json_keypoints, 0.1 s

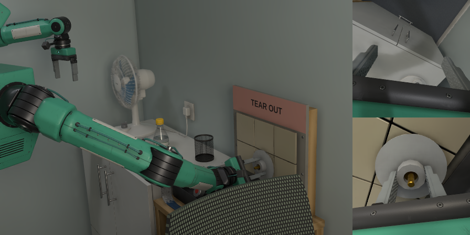R 769 -559 134, 94 -33 0, -19 -54 -82, 45. L 533 221 442, 0 0 -100, 0 100 0, 110. Base. Camera -658 -1472 822, 71 65 -28, 66 -75 -6
{"right": {"points": [655.7, -519.0, 134.1, 775.1, -541.1, 160.5, 762.9, -576.0, 107.3]}, "left": {"points": [533.5, 220.8, 562.4, 533.1, 286.0, 442.5, 533.2, 156.0, 442.3]}, "base": [0.0, 0.0, 0.000]}

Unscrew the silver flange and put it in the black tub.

{"right": {"points": [652.5, -520.1, 135.5, 774.0, -535.9, 147.7, 757.7, -583.0, 124.4]}, "left": {"points": [532.6, 221.2, 562.7, 532.3, 286.2, 442.8, 532.4, 156.2, 442.7]}, "base": [0.0, -0.1, 0.000]}
